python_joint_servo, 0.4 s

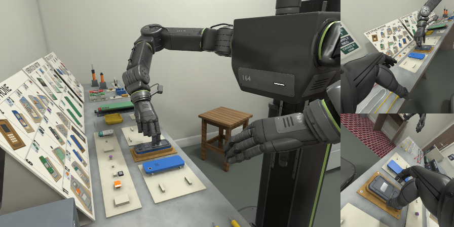R joints 101 57 -122 114 113 -34 -42, 435 -147 45, 0 2 -100, 17 99 2, 55, tips 12 5 105, 20 73 106, 6 73 105, -9 34 55, -18 33 49. L joints 116 88 -125 131 111 -33 -7, 388 200 136, -9 -41 -91, -76 62 -21, 81, tips 13 10 103, 18 -89 104, 3 -90 105, -11 -90 102, -24 -88 86. Torso joints 659. Base. Camera 704 434 353, -47 -81 -34, -86 51 -3
right.servo_j([1.768, 0.995, -2.131, 1.995, 1.969, -0.602, -0.725])
right.gripper.move(0.055)
right.move_thumb(0.012, 0.005, 0.105)
right.move_index(0.020, 0.073, 0.106)
right.move_middle(0.006, 0.073, 0.105)
right.move_ring(-0.009, 0.034, 0.055)
right.move_little(-0.018, 0.033, 0.049)
left.servo_j([2.023, 1.542, -2.190, 2.291, 1.939, -0.584, -0.118])
left.gripper.move(0.081)
left.move_thumb(0.013, 0.010, 0.103)
left.move_index(0.018, -0.089, 0.104)
left.move_middle(0.003, -0.090, 0.105)
left.move_ring(-0.011, -0.090, 0.102)
left.move_little(-0.024, -0.088, 0.086)
torso.move(0.659)
base.move(0.000, 0.000, 0.000)

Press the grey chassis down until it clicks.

right.servo_j([1.769, 0.995, -2.127, 1.992, 1.973, -0.606, -0.727])
right.move_thumb(0.020, 0.008, 0.105)
right.move_index(0.020, 0.077, 0.105)
right.move_middle(0.005, 0.075, 0.105)
right.move_ring(-0.009, 0.033, 0.056)
right.move_little(-0.017, 0.033, 0.050)
